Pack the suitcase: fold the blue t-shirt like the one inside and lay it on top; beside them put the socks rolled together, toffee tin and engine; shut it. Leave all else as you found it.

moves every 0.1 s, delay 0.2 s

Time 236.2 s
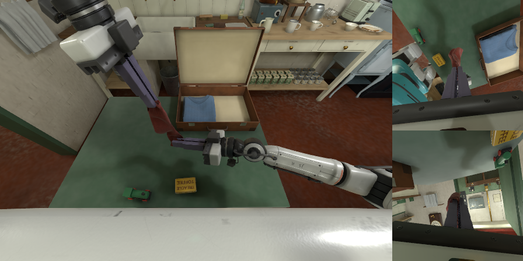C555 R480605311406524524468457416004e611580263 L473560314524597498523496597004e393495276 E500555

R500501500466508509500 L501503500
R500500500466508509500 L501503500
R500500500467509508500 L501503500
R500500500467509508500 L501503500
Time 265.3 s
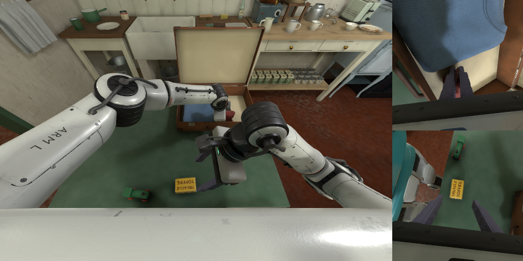C555 R503606282462593497492500600080e588588274 L537634368527588540505457590010e463545301 E500555

L500501494497500500500
L500501494497500500500
L500501494497500500500
L500501494497500500500
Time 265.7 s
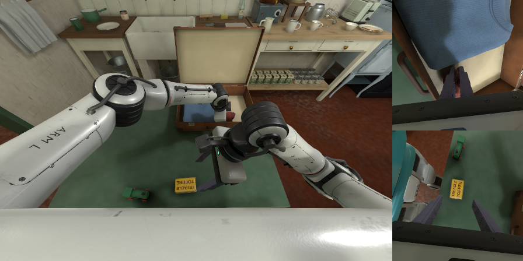C555 R503606282462593497492500600080e588588274 L537635365527589536505461592010e462545301 E500555

L500501494497500500500
L501502494497500500500
L501502494497500500500
L501501494497500500500
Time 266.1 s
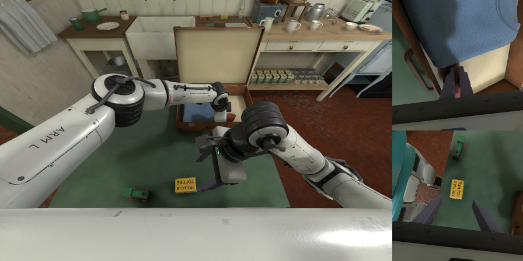C555 R503606282462593497492500600080e588588274 L537635363527591532505466594010e462546301 E500555

hold
hold
hold
L500500500500500500510
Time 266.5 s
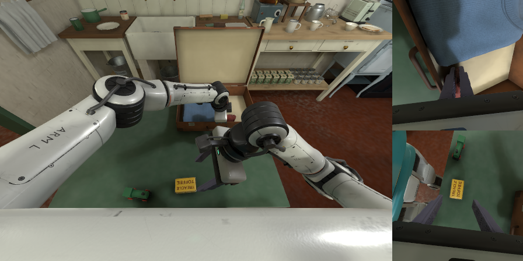C555 R503606282462593497492500600080e588588274 L537635361527592529505469595010e462546301 E500555

hold
L500500500500499500508
L500500501
L500499502500500500504
L500499503
L500500504500500500512
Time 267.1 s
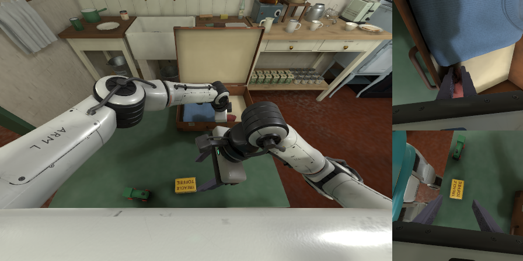C555 R503606282462593497492500600080e588588274 L537635361526592529505469595018e462546300 E500555

L500500503
L500499503500500500506
L500499504
L501500503500500500506
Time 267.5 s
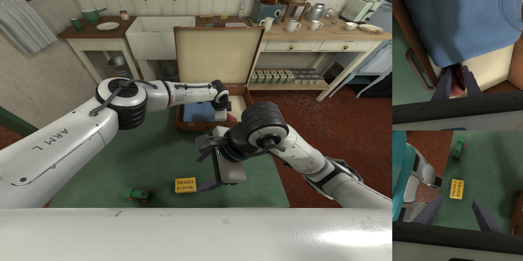C555 R503606282462593497492500600080e588588274 L537635363526592529505469595036e463547300 E500555

L501499503
L500499503
L499500503
L500500502
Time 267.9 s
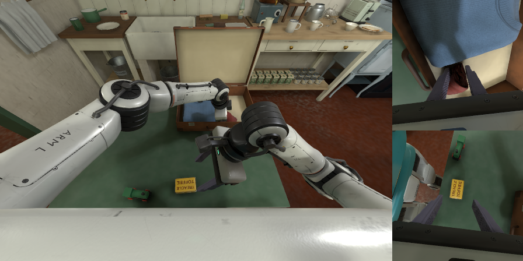C555 R503606282462593497492500600080e588588274 L537635364526592529505469595042e465548299 E500555

hold
hold
hold
hold
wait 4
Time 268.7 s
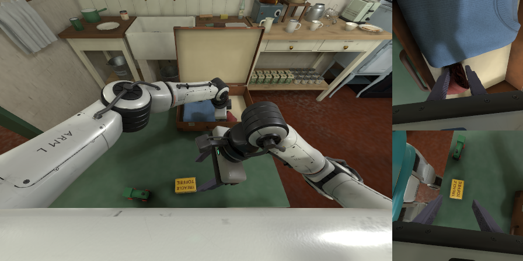C555 R503606282462593497492500600080e588588274 L537635365526592529505469595042e465548299 E500555

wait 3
L496499500500500500503
L492497500
L492494499
L494492498
L494491497
L494491497
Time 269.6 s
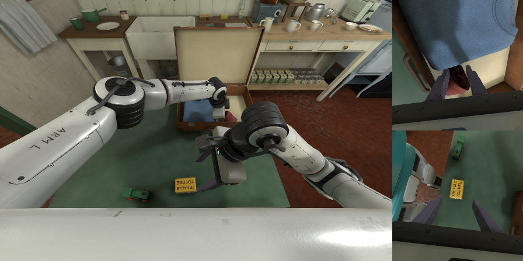C555 R503606282462593497492500600080e588588274 L534633364526592529505469595045e460545301 E500555

L495489497
L495489496
L496488497
L496488497
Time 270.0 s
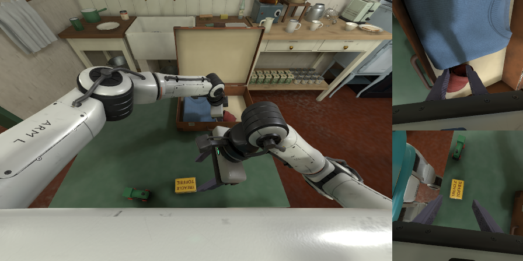C555 R503606282462593497492500600080e588588274 L532628363526592529505469595045e455541303 E500555

L496487497
L496488496
L496488497e493486501
L496489497e494488501
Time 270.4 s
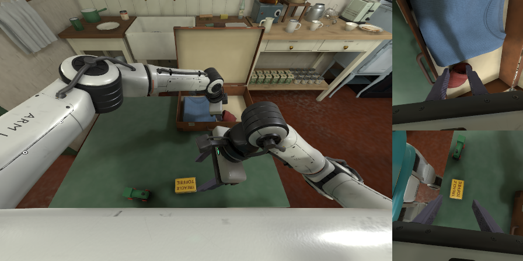C555 R503606282462593497492500600080e588588274 L530622362526592529504469595045e451537304 E500555

L495489497
L496489497
L497489497
L497490497
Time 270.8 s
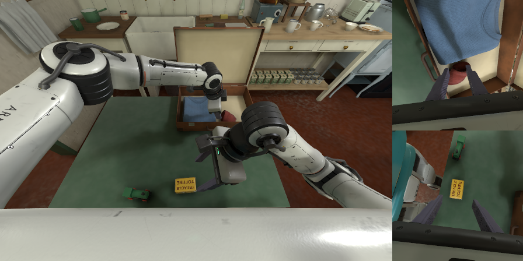C555 R503606282462593497492500600080e588588274 L528617360526592529505469595045e448532304 E500555

L496491497
L497492498
L498495499
hold
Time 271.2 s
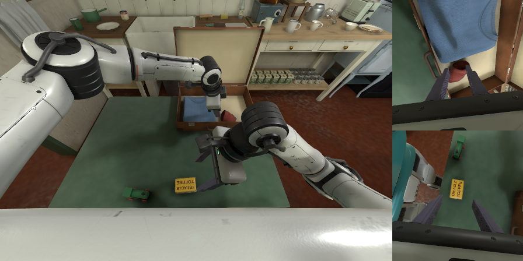C555 R503606282462593497492500600080e588588274 L526613359526592529505469595045e446529305 E500555

hold
hold
R500500500503494500496 L490498497500502501500
R500500500506488500500 L479496494500504502500
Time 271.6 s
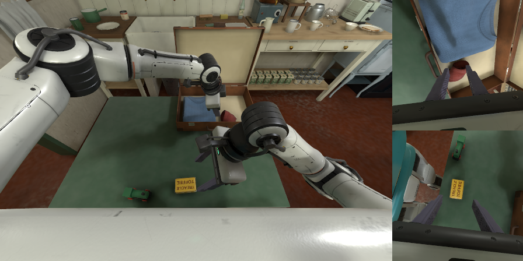C555 R503606282462593497492500600080e588588274 L526613359526592529505469595045e445529305 E500555

R500500500506485500500 L475495493500504503500e479487499
R500500500506484500500 L475495493500504503500
R501500500507483501500 L475495493499504503500
R500501500508482501500e510490506 L474495493499504503500
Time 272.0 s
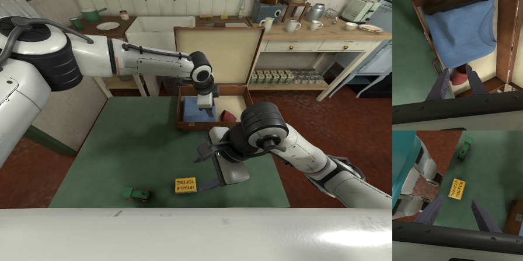C555 R503606282463593497471491595076e589587276 L516611356525593528511469594045e436524304 E500555

R499501500508480501500e512484509 L473495492499504503500
R499501500508479501500 L472495492499505504500
R499502500509477501500 L472495492499505504500
R499503500510475501500 L471494492500505503500
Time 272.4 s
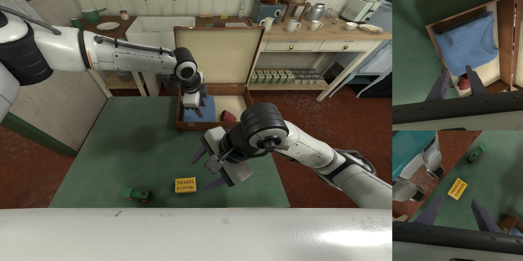C555 R503606282462593497444480581076e593582278 L504608353522594525519470594045e426521303 E500555

R499503499511474501500 L470494492500505503500
R499503499512472502500 L469494491499505504500e477491491
R499504500512470502500 L469494491499505504500e480490491
R498505500513469501500 L468494491499505504500
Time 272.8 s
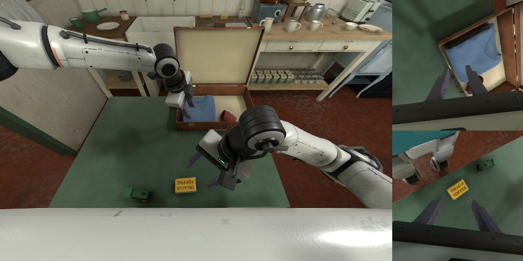C555 R502608281462592497418468548077e595579279 L491606349519595524528472592045e415518299 E500555

R497506499513468501500 L467494491499505504500
R497506500513468502500 L467494491499505504500
R498507500514468502500 L468493492500505504500
R498508499514467501500 L468493491500505505500
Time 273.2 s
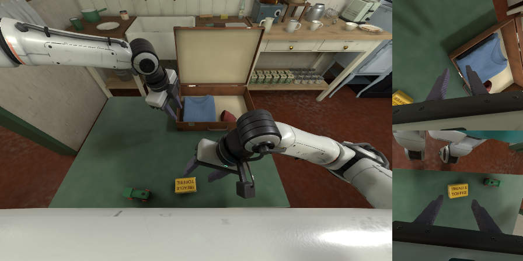C555 R501610281461592497408461497077e597576280 L477603345516596522537474589045e404516294 E500555

R497508499514468501500 L467494491499505504500e480493485
R496508500513469502500 L467494492499505504500
R496509499513470502500 L469494491499505504500
R497509499512471501500 L469494491499505504500
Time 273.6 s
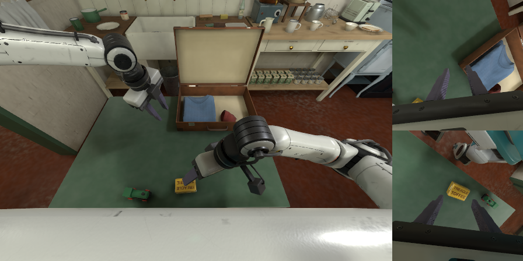C555 R500614281461592497423465447077e598574281 L462600341511597520545477586045e395513287 E500555

R497509499512473501500 L470494492499505504500
R496509499511474502500 L470494492500505504500
R497509499510476501500 L471494492500504504500
R497508500510478501500 L472494493499504504500
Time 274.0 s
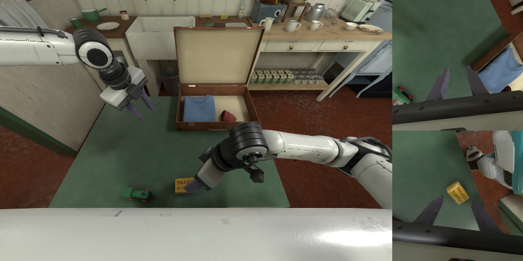C555 R498618280460592497453477415077e598573281 L449597337508598519553480582045e386513280 E500555

R497507500509480501500 L473495493499504503500e487499484
R497507499508482501500 L474495493499504503500e487498483
R497507499507483501500 L475494493500504503500e488501484
R497507500507484501500 L475495493500504503500e489501484
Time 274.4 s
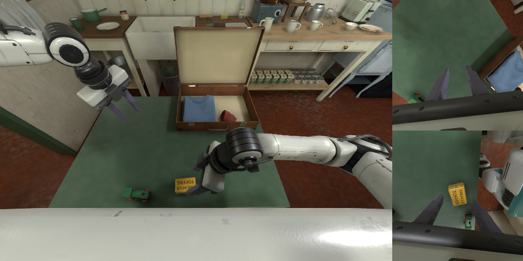C555 R497621280460592497483490402076e598572282 L436595334504598518559483579045e379513272 E500555

R497507500506485501500 L475495494499504503500e490502485
R498505499506487501500 L477496494499504503500
R499503499504492500500 L486498496
hold
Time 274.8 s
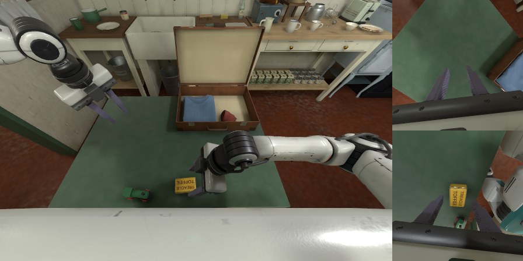C555 R496624280459591497506499400076e598571283 L426592331501598517565486575045e374514265 E500555

L500499500500500501500
hold
R500501500
R498504500
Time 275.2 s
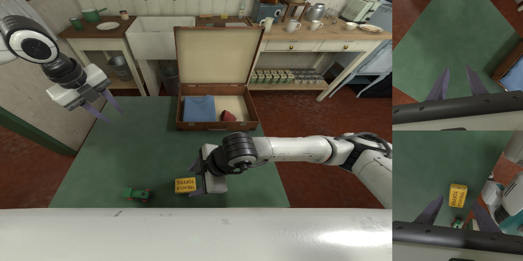C555 R495624280460591497508501400076e597571283 L424592331500598517565487575045e374515264 E500555

R496508500499500500497
R494511500499500500497
R494512500
R493512499
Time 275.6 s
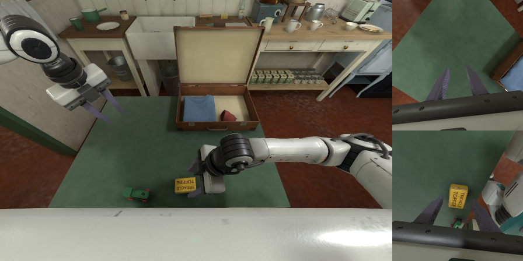C555 R494628280460591496508500400076e596573283 L424592331500598517565487575045e374515264 E500555

R493512499
R494512500e495504500
R494512499e495503500
R494511500500501500500
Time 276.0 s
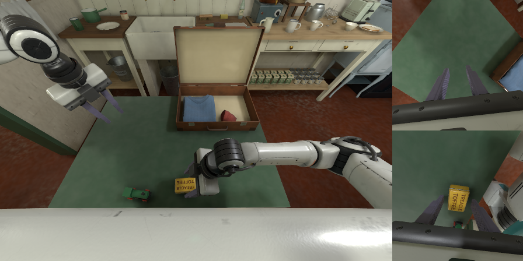C555 R491633280460591496508499400073e593576283 L424592331500598517565487575045e374515264 E500555

R495510500 L500501500
R497506500
hold
hold
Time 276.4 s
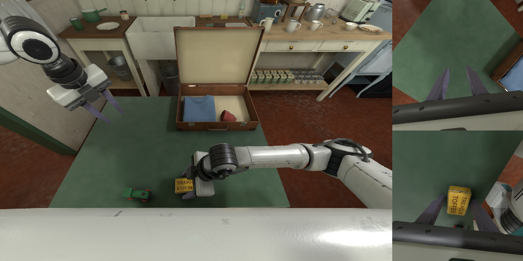C555 R489637280460591496507499400073e591578283 L424592331500598517565487575045e374515264 E500555

R500500500500500500497
hold
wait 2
R500500500500500500497
hold
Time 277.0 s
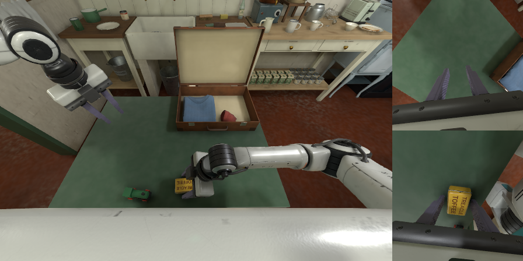C555 R489637280460591497507499400070e591578283 L425592331500598517565487575045e374515264 E500555

R500500500500500500497
hold
R500500500500500500497
hold
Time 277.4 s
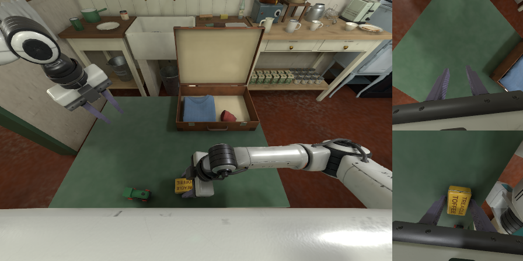C555 R489637280460591497507499400064e591578283 L425592331500598517565487575045e374515264 E500555

R500500500500500500497
hold
R500500500500500500497
hold
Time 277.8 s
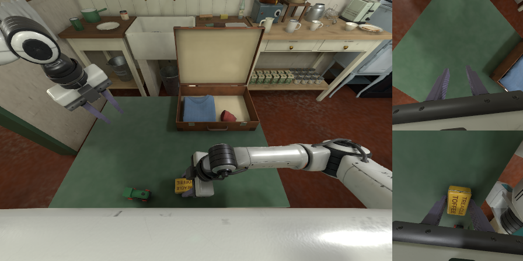C555 R489637280460591497507499400058e591578283 L424592331500598517565487575045e374515264 E500555

R500500500500500500497
hold
R500500500500500500497
hold
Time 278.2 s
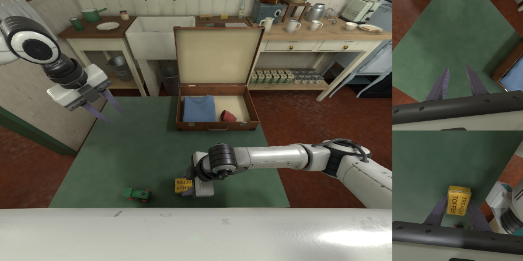C555 R489637280460591497507499400052e591578283 L424592331500598517565487575045e374515264 E500555

R500500500500500500497
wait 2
R504488502
R508475503
R509470504501499501500
R510472505501500500500
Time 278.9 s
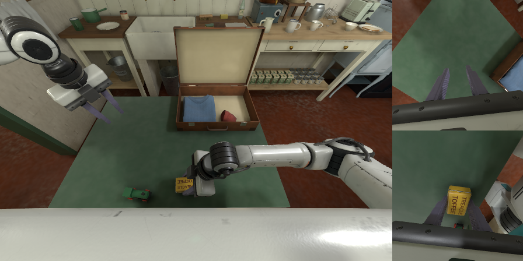C555 R490632280460591497507499400052e593575284 L425592331500598517565487575045e374515264 E500555

R511478509500504500500
R514485513500508500500
R515488515500511500500
R516488516500511500500
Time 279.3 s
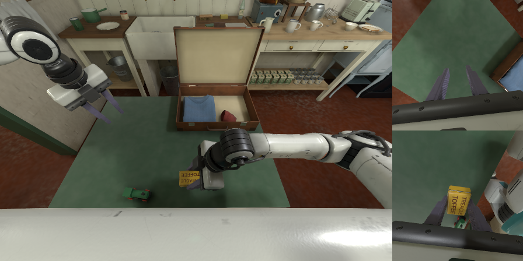C555 R496622284459591500501500400052e598570284 L425592331500598517565487575045e374515264 E500555

R516487517500511500500
R516487517500512500500
R517487516500512500500
R517487517500512500500
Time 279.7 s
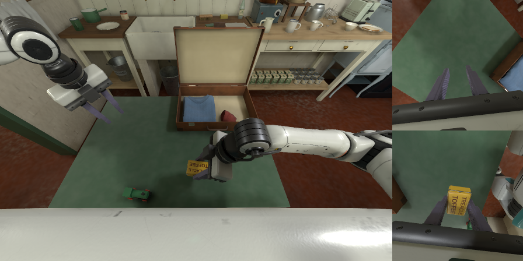C555 R503617291460591507484500401052e604566282 L424592331500598517565487575045e374515264 E500555

R517489519500513500500
R517491521500513500500
R517493524500513500500
R517495527500513500500
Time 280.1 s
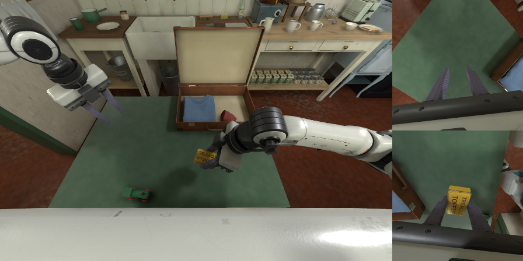C555 R511611301462591515463500407052e610563279 L424592331500598517565487575045e374515264 E500555

R517496528500513500500
R517495528500514500500
R517495528500514500500
R517496528500514499500e505493500
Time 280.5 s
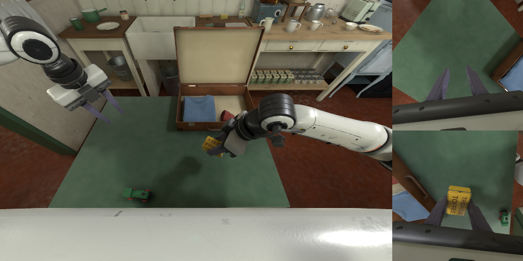C555 R518610312465591522446499416052e613561277 L424592331500598517565487575045e374515264 E500555

R517496528501514499500
R517495528501514500500
R517495529500514500500
R517497529500514500500
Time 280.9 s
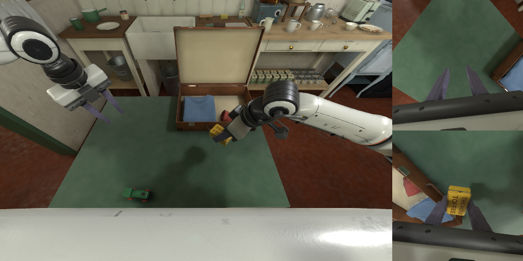C555 R527607326472591529428500431052e614558277 L424592331500598517565487575045e374515264 E500555

R514499531500514500500
R511501532501514500500
R509501532501514500500
R510501532500513500500
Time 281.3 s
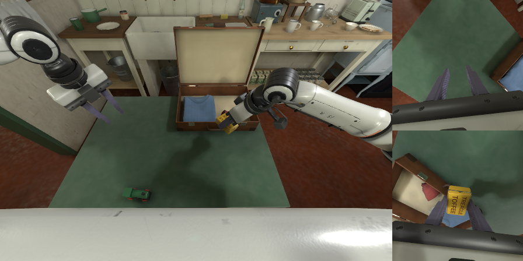C555 R532607338478591534416500446052e612558279 L424592331500598517565487575045e374515264 E500555

R510501532500513500500
R510502531501513500500
R510502530501513500500
R510501530501513500500
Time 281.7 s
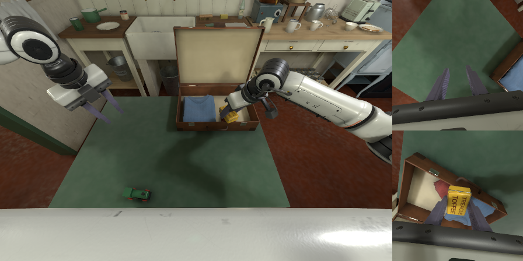C555 R537608354486591538406499466052e607558283 L424592331500598517565487575045e374515264 E500555

R509501529500513500500
R509501528500513499500
R508503528501511499500
R506506528501509500500
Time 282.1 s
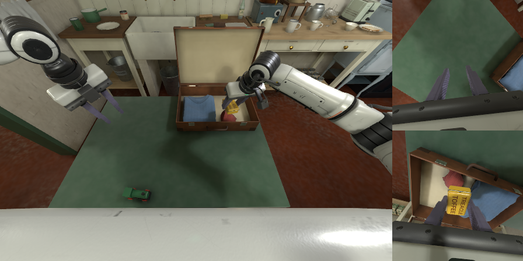C555 R541609367494592540401500485052e601558288 L424592331500598517565487575045e374515264 E500555

R504510528501508500500
R502513528501506500500
R501514528500505500500
R501515526500504500500
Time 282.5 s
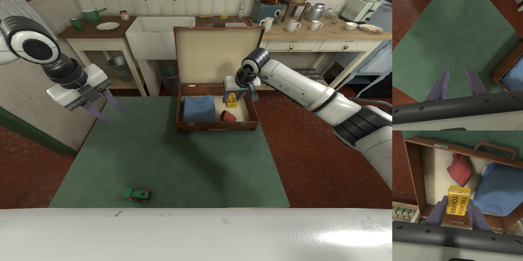C555 R543614379498592540400500497052e592558293 L425592331500598517565487575045e374515264 E500555

R501519521501503500500
R500523515
R500526510501501500500
R500525507
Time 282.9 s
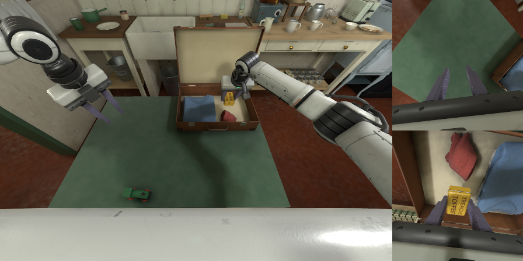C555 R543622387500592540400500501052e583560296 L425592331500598517565487575045e374515264 E500555

R500516504
R500505501
hold
hold
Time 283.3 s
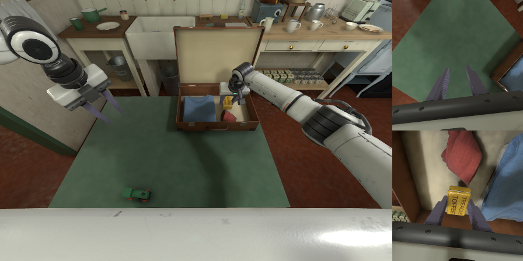C555 R543629389500591541400500501052e580562296 L425592331500598517565487575045e374515264 E500555

hold
R500500500
R500502500
R500503500
R499504500
R499505500
